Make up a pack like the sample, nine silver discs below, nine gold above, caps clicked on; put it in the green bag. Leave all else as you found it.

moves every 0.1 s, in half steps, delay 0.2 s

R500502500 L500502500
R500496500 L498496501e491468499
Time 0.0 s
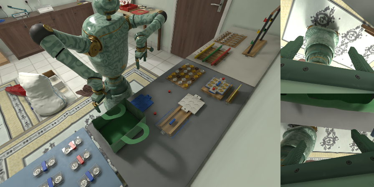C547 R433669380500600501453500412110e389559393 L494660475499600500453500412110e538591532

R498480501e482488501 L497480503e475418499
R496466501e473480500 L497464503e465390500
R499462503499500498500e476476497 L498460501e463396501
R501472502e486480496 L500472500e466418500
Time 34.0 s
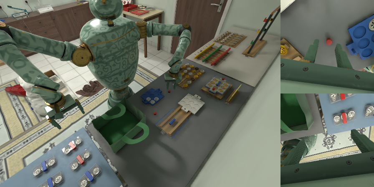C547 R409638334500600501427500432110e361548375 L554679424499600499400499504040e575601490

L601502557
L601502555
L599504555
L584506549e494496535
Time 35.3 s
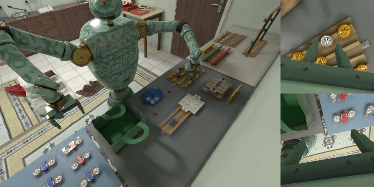C547 R409638334500600501427500432110e361548375 L590681443499600500400499504040e573601510

L501530502
L498524501
L498514501
hold
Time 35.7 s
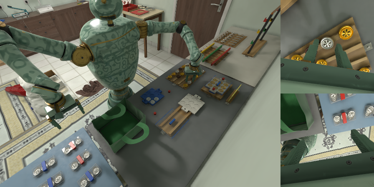C547 R409638334500600501427500432110e361548375 L590686444499600500400499504040e573603509

L501504502
L500502500500500500490
L500502500
hold
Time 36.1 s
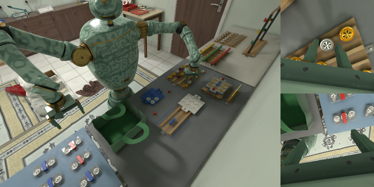C547 R409638334500600501427500432110e361548375 L590687444499600500400499504038e573604509

hold
L500502500500500500496
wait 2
L491478499
L477460494
L445462484
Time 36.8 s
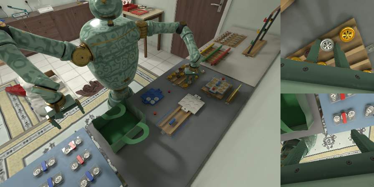C547 R409638334500600501427500432110e361548375 L589685443499600500400499504033e573603509

L414478472
L400492466
L397500465e507490460
L397502465
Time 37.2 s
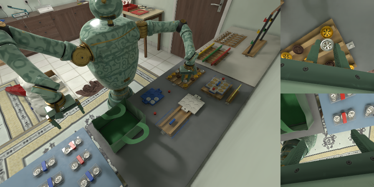C547 R409638334500600501427500432110e361548375 L574679438500600500400500504033e574601508

L397502465
L398502467
L398502467
L398502467
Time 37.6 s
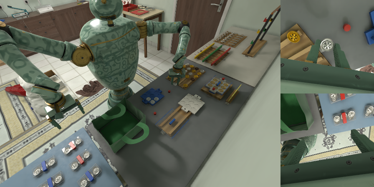C547 R409638334500600500427500432110e361548375 L555679432500600500400500504033e575600500

L398502467
L397502465
L397502465
L398502467
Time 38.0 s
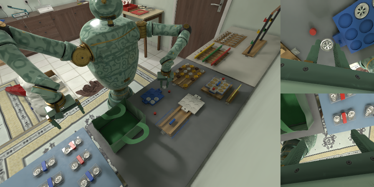C547 R409638334500600500427500432110e361548375 L530679424499600500400499504033e573601478

L400502466500502500500
L402502467
L407504470
L428508476
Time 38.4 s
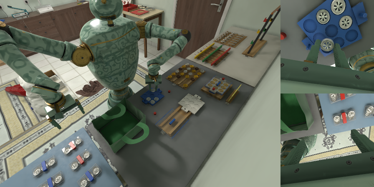C547 R409638334500600500427500432110e361548375 L509679417500600501400500505033e565601457

L453510483
L479508492
L493504498
hold
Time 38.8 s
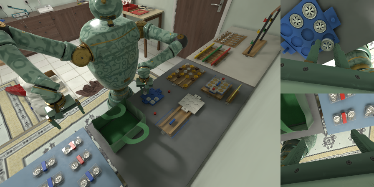C547 R408638334500600501427500432110e361548375 L498681413499600501400499504033e558602447

hold
L501522502
L499540503
L499540503
L501528502
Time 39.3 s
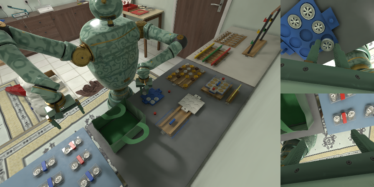C547 R408638334500600501427500432110e361548375 L498683413499600501400499505033e558605447

L501516502
L499510503
hold
hold
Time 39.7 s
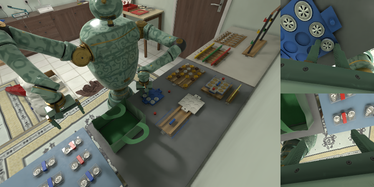C547 R409638334500600501427500432110e361548375 L498688413499600500400499505033e557608447

L500502500
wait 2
L500500500
L501500497
hold
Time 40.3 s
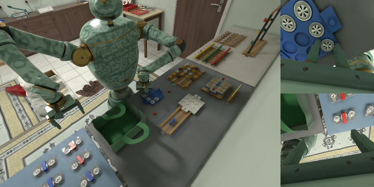C547 R409638334500600501427500432110e361548375 L497689413499600500400499505033e557608447

L500504500
hold
hold
hold
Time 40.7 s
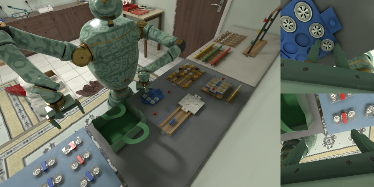C547 R409638334500600501427500432110e361548375 L498689413499600500400499505033e557608447

L500502500500500500510
L500502500500500500504
hold
hold
L503488503
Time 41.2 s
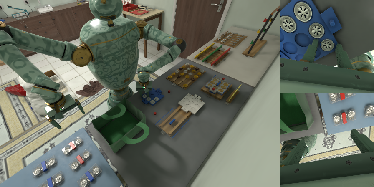C547 R409638334500600501427500432110e361548375 L498689413499600500400499505037e557608447

L509462510
L527452527
L553462551
L574480569500500500504
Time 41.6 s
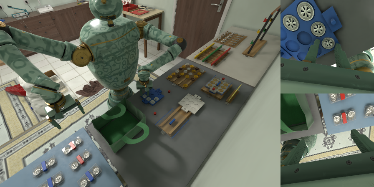C547 R409638334500600501427500432110e361548375 L499685414499600500400499505037e559605448

L584494577
L583502579
L583502579500498500500
L585502578
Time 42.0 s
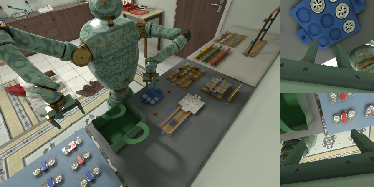C547 R409638334500600501427500432110e361548375 L515679428499600500400499505041e571600473

L585502578
L585504578
L585504578
L587504578
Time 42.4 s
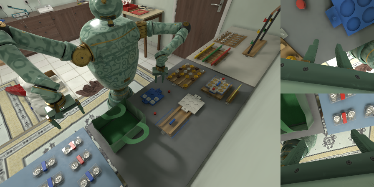C547 R409638334500600501427500432110e361548375 L533679444499600499400499504041e574599503

L587504578
L587504578
L585504578
L584504577
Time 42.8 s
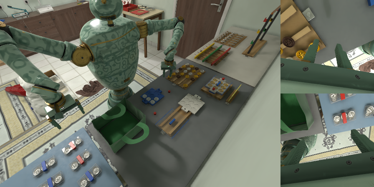C547 R409638334500600501427500432110e361548375 L548679458499600499400499504041e569599524

L584504577
L573506566502500499500
L552510547
L529512527
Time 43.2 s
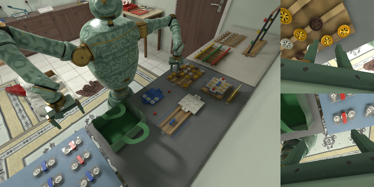C547 R409638334500600501427500432110e361548375 L568679476499600499400499504041e557601545

L512508511
L503504503
hold
hold
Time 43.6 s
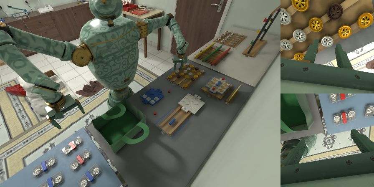C547 R409638334500600501427500432110e361548375 L574681481499600500400499504041e555601547

L499516503
L497528503
L497530503
L499524503
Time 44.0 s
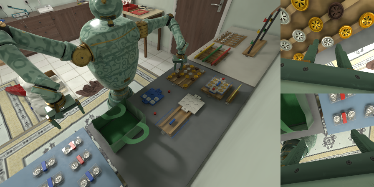C547 R409638334500600501427500432110e361548375 L574683481499600500400499504041e555601546

L500514500
hold
hold
L500502500500500500489
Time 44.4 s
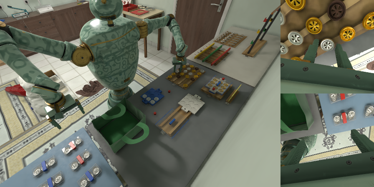C547 R409638334500600501427500432110e361548375 L574687481499600500400499504041e557601545

hold
hold
hold
L491480492500500500496
L479460479
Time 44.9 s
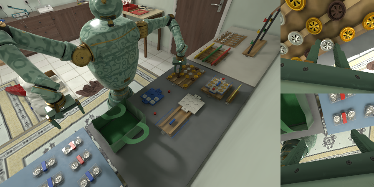C547 R409638334500600501427500432110e361548375 L574687481499600500400499504033e557601545

L456462453
L436480428
L425494414e554494423
L423500413e555492408
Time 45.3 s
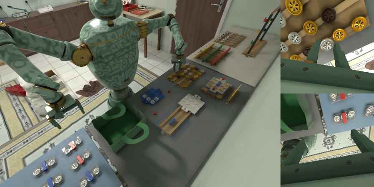C547 R408638334500600500427500432110e361548375 L567680474499600500400499504033e560601540

L423502415e552492396
L424502417e544494386
L423502415e537494376
L423502415e526492368
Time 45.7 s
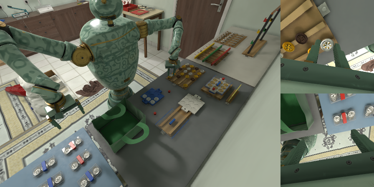C547 R409638334500600500427500432110e361548375 L553679458500600501400500504033e569599525

L423502413e515496366
L425502412
L425502412
L425502414
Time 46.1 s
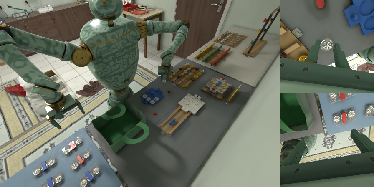C547 R409638334500600500427500432110e361548375 L535680438499600501400499504033e575599489

L425502414
L429504419
L445508437498502501500
L464510457
